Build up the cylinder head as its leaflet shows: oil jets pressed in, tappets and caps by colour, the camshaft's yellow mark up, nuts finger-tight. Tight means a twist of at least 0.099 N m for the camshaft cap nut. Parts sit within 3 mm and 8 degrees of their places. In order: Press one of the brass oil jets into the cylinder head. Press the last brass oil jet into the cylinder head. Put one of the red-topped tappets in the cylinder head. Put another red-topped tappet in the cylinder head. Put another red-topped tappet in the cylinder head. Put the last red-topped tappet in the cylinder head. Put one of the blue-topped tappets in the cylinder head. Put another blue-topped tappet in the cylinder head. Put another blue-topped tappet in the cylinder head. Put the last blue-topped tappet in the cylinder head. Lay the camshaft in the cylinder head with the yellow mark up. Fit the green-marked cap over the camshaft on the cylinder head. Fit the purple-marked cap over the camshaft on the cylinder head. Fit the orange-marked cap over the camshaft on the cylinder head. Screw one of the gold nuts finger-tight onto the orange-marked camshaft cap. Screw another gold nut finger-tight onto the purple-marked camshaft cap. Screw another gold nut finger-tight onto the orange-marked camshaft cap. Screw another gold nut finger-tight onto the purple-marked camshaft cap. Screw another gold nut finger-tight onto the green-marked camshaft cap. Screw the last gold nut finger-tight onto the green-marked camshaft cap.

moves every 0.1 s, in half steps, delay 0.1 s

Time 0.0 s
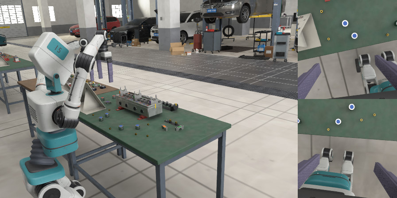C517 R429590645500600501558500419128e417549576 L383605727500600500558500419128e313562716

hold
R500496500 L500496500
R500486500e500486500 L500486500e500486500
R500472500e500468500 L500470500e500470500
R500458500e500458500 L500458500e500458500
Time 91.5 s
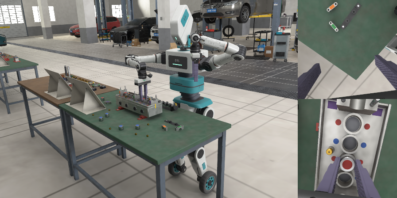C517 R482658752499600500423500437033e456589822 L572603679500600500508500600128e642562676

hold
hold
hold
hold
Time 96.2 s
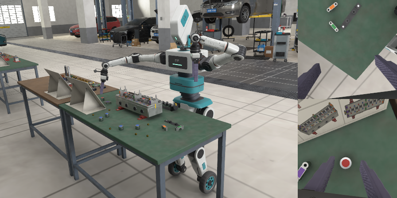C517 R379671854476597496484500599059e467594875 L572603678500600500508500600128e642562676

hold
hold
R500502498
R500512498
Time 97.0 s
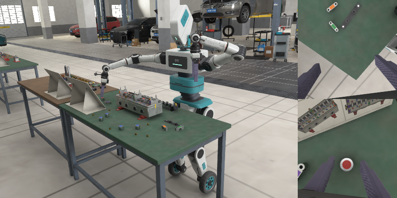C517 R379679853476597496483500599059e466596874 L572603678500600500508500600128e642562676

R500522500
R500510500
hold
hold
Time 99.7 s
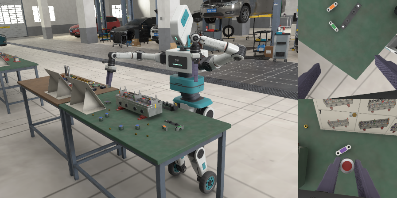C517 R405642829480597485436499577033e476589886 L572603678500600500508500600128e642562676

R574466432498468498500
R577472430498470498500
R577478430500470498500
R577484430500470498500e486490484 Le498500500
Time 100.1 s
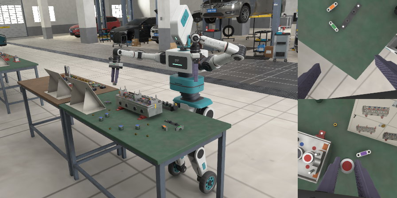C517 R421635814484597481420499560033e474589885 L572603678500600500508500600128e642562676

R577490428498470498500
R577492428498470498500
R579498430500468498500
R579500430500468500500
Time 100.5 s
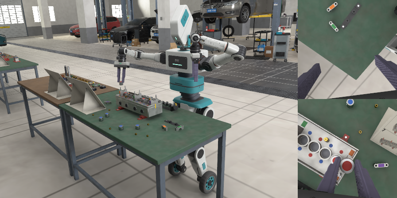C517 R438633798490597478409499541033e470587880 L572603678500600500508500600128e642562676

R576504432500470500500
R569522439498472498500
R558544450498472498500e486498474
R537564471500478498500
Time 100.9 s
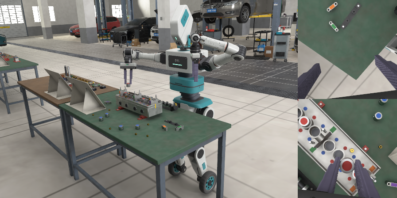C517 R454636784495597476402500519033e465587872 L572603678500600500508500600128e642563676

R516570486498486500500
R505558497498492500500
R500536500
R500516500
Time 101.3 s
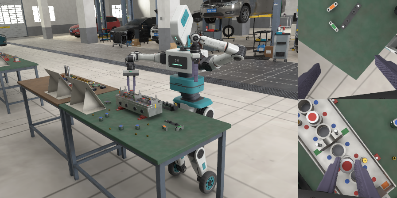C517 R457650781498597476400500509033e465589872 L572603678500600500508500600128e642563676

R500504500
hold
hold
R498500502
hold
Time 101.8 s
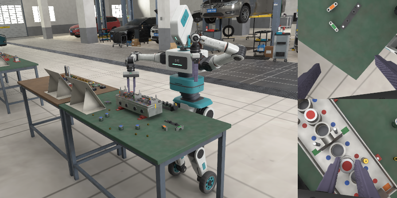C517 R457651781498597476400500509033e465590872 L572603678500600500508500600128e642563676

R498504502
R496506501
R498508502
R500508500
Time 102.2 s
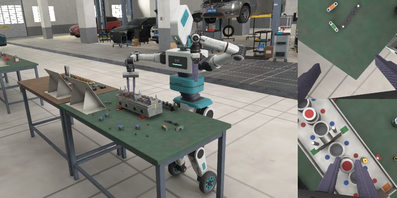C517 R456652781498597476400500509033e465590872 L572603678500600500508500600128e642563676

R500510500
R500510500
R500510500
R500510500
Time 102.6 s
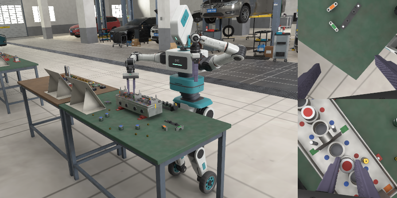C517 R456654781498597475400500509033e465591872 L572603678500600500508500600128e642563676

R500510500
R500510500
R500510500
R500510502
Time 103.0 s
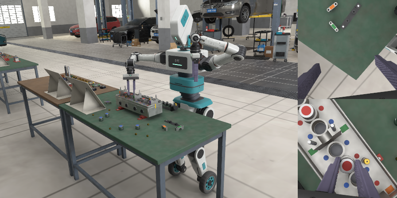C517 R456657781498597476400500509033e465591872 L572603678500600500508500600128e642563676

R500510502
R500510500
R500514500
R500500500
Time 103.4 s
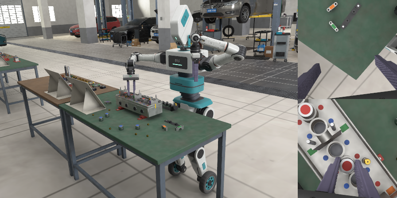C517 R456657781497597475400500509033e465591872 L572603678500600500508500600128e642562676

hold
hold
hold
hold
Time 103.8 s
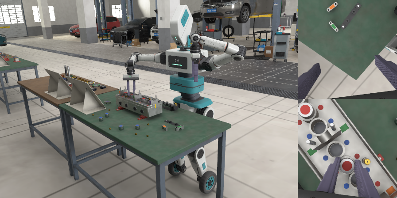C517 R456657781497597475400500509033e465591872 L572603678500600500508500600128e642563676

hold
R500500500500500500512
hold
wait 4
R500498500
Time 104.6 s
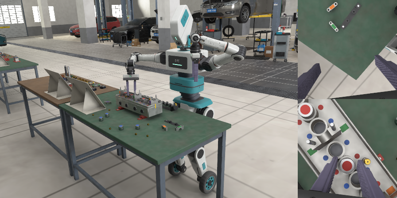C517 R456657781497597475400500509045e465591872 L572603678500600500508500600128e642563676

R500482500
R498460502
R497432508502500498500
R495416520
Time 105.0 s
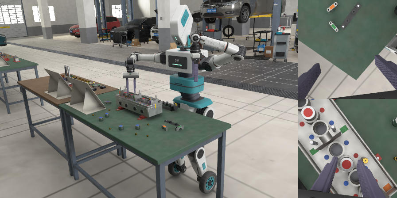C517 R456648782498597476400500509045e465590873 L572603678500600500508500600128e642563676

R485432548504500499500
R477458577506500499505
R473480593508500499500
R470494599508500501508
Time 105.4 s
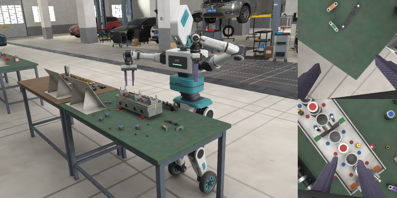C517 R452638797498598480400500509045e472588881 L572603678500600500508500600128e642563676

R470500599506500501500
R472502599506502499511
R472502599508502499500
R469502601508500499503
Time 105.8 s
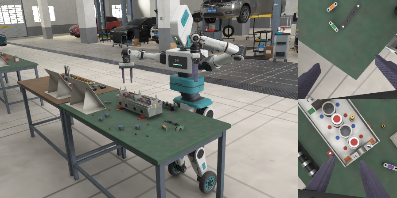C517 R445638821499599484401500510059e483589893 L572603678500600500508500600128e642563676

R470506599508500499500
R470510599508500499500e538510528 Le502500500
R470516599508500501500e535512523
R470522597508500501500
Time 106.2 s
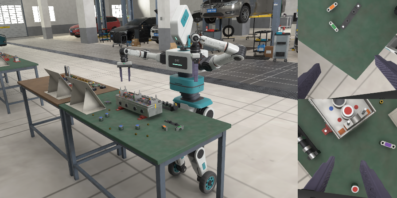C517 R439640841499599488400500510059e492591899 L572603678500600500508500600128e642563676

R472532595508500499500
R473538591508500499500
R473546589508500501500
R476552585508502501500
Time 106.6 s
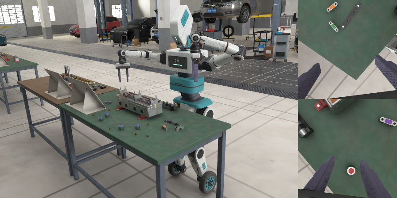C517 R434648861500600494400501509059e498591903 L572603678500600500508500600128e642563676

R477560576508502501500
R481568564506500501500e508506503 Le502500500
R488574543506500501500
R493574521506500501500
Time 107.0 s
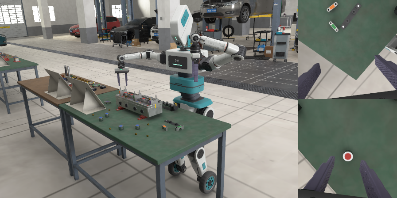C517 R430663875501600498401501510059e499591904 L572603678500600500508500600128e642562676

R497558508
R500536502
R500516500
R500504498
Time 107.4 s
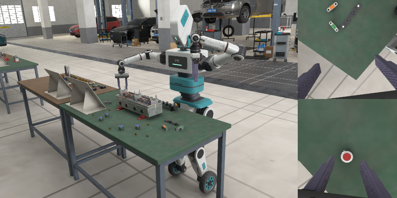C517 R430672876501600500400501510059e498591903 L572603678500600500508500600128e642562676

hold
R500500500
R500502500
R500512498
R503526496500500500495
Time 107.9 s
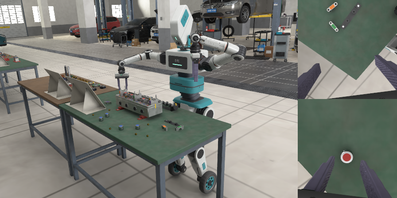C517 R430673876500600500401500510059e498591903 L572603678500600500508500600128e642562676

R503538496500500502500
R503544496500500502486
R502536498
R500524500
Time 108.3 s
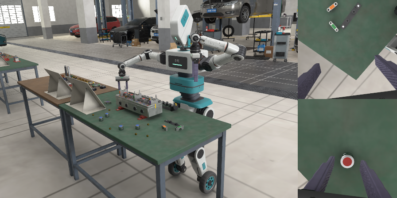C517 R430681875500600500400500510059e497591902 L572603678500600500508500600128e642562676

R500512500
hold
hold
R498498500500500500460
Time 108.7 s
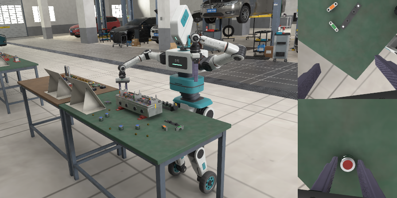C517 R430683875500600500400500510045e496591902 L572603678500600500508500600128e642562676

R498500500500500500460
R500500500500500500490
R500500500500500500490
R500500500500500500490
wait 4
R500478498 L482510499
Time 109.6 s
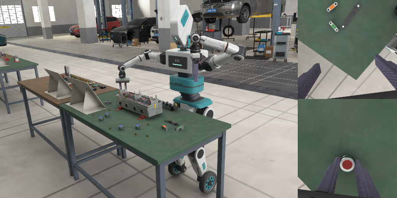C517 R430683875500600500400500510033e496591902 L572603678500600500508500600128e642562676

R503454496e515502506 L460522498
R506430487500494500500e519506509 L434538497500496502500
R514414472500488500500 L415548498501494506484
R523412455500486500500 L407552499501494508500
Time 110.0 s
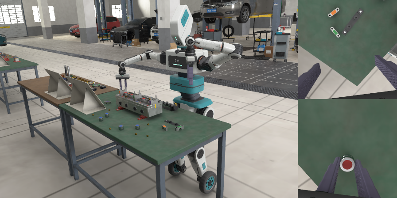C517 R432669872499600500400499506033e500591904 L559610678499600500506500600128e633558674

R531420440500488498500 L404554496499494508469
R534426430500488498500 L404554496499494508500
R535432424500486498500 L404552496501492510468e432492492
R538438421500486498500 L403552498501492510500e428494496
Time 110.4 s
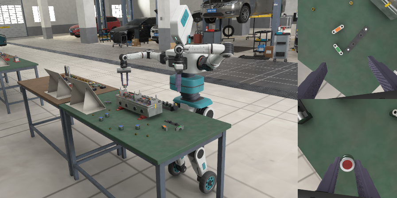C517 R440650855499600500400499495033e498591903 L535624678493600500500500600081e617556672

R540442419498486498500 L404552496499494510485e424500497
R542450417498486498500 L404554496499494510500
R543454413500486498500 L404554496499492510494
R545460410500486498500 L404552496499492510500
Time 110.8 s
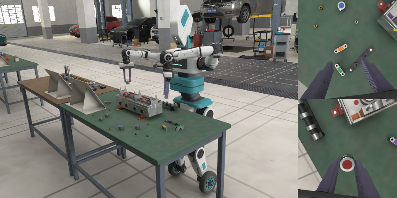C517 R447640839499600500401499485033e490590898 L517634678489599499496500600060e599557672

R546466408498486498500 L402552496499494508500
R546474408498486498500 L402552496499494508500e419526513
R546480406498486500500 L404552496499492510500e421528517
R546486406500488500500 L404552496499492510500e422534521
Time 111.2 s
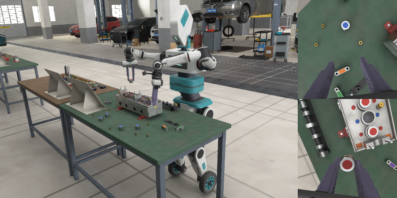C517 R458634816499600500403499474033e477588888 L494647677484599499490500600060e580563675

R546490406500488498500 L404552496499494510500e422542525
R546496404498486498500e445482421 L406554495499494510500e423548529
R548500404498486500500 L412558495499494508500
R548500406498486500500 L432566496497494508500
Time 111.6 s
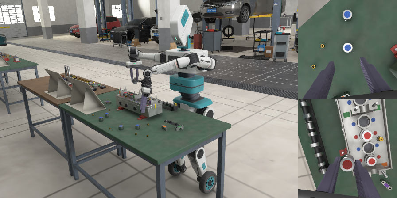C517 R468633795499600501407499464033e464585869 L474660677479598498486499599060e563574682

R548500404498486498500 L452572497497494508500
R546500404498488498500 L476560497
R546500404498488500500e477486394 L492540499499498504500
R548500404498486500500e487480391 L498518498
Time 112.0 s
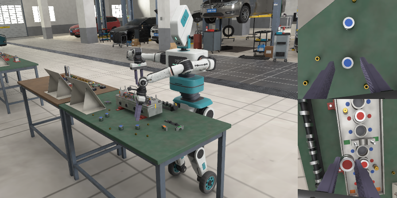C517 R477633776500600501410500456033e456582846 L470671677476597496484500599060e557583685

R548498404498486500500
R546498406498486500500
R546500406498486500500
R546502406498488500500
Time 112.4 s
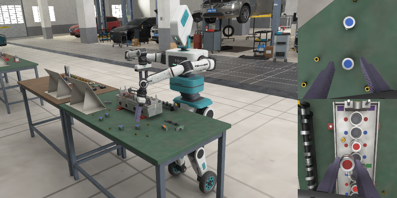C517 R488633752500600501416500446033e456580822 L470671677476597496484500599060e558584685

R546504406498488502500
R540522415498486502500
R535544428498488500500e524514435
R521564454498490500500 L500500500
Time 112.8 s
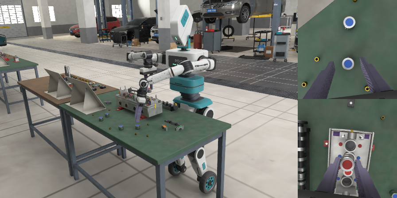C517 R496638736500600501421500439033e462581802 L470671677476597496483500599060e558584685

R507574481498492500500
R501562496
R498540502
R500520502
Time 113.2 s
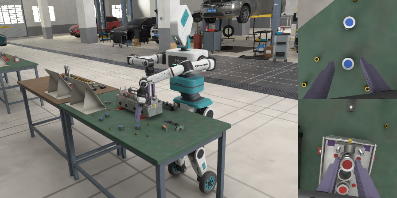C517 R497651734500600500423500436033e462587800 L470671677476597496484500599060e558584685

hold
hold
hold
R498500502
R496500501
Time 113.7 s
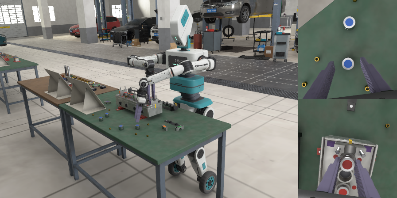C517 R497652734500600500423500437033e462588801 L470671677476597496484500599060e558584685

R496502501
R498506502
R498510502
R500510500
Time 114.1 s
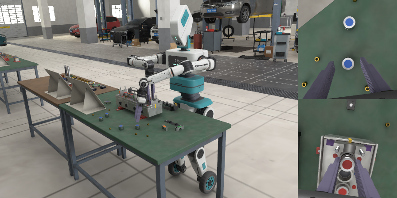C517 R496653734500600500423500437033e462589801 L470671677476597496484500599060e558584685

R500510500
R500510500
R500510500
R500510500
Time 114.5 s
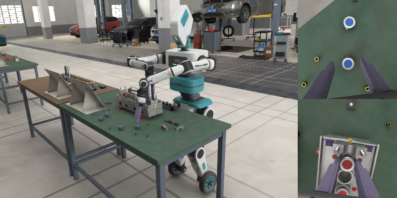C517 R496655734500600500423500437033e462590801 L470671677476597496484500599060e558584685

R500510500
R500510500
R500510500
R500510500
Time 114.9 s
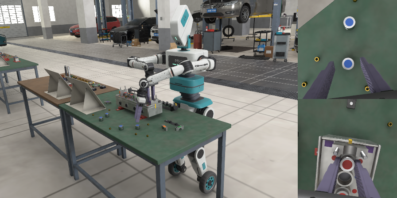C517 R496657734500600500423500437033e462591801 L470671677476597496484500599060e558584685

R500510500
R500510500
R500500500
hold
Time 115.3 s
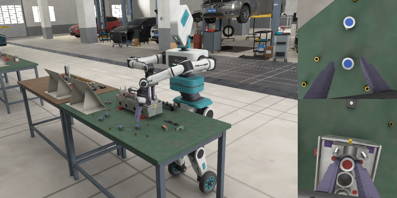C517 R496658734500600500423500436033e462591801 L470671677476597496484500599060e558584685

hold
hold
hold
hold
L500512500
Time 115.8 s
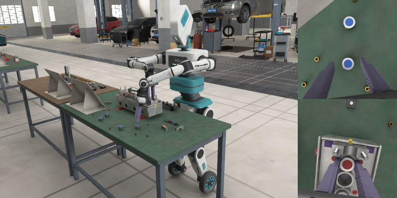C517 R496658734500600500423500436033e462591801 L470671677476597496484500599060e558584685

L498526500500500500494
L498540500
L500546500500500500486
L500536500
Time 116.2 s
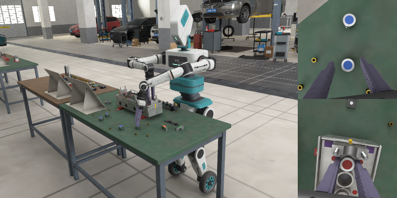C517 R496658734500600500423500437033e462591801 L470680677476597496483500599046e557589685

L498524500
hold
L500504500
hold
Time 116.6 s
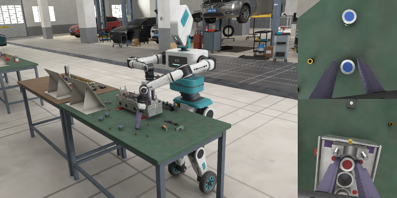C517 R496658734500600500423500437033e462591801 L469682677476597496483500599046e556591686

R500500500500500500513 L502500500500500500460
L500500500500500500460
L500498498500500500460
L500500500500500500460
hold
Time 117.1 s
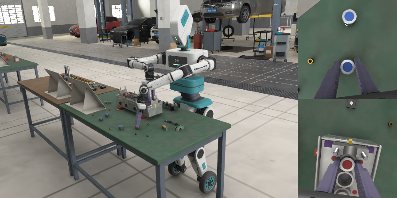C517 R496658734500600500423500437046e462591801 L470682677476597496483500599033e556591686

hold
hold
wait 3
R496482499 L500478500
R486466500 L500452502500504500500
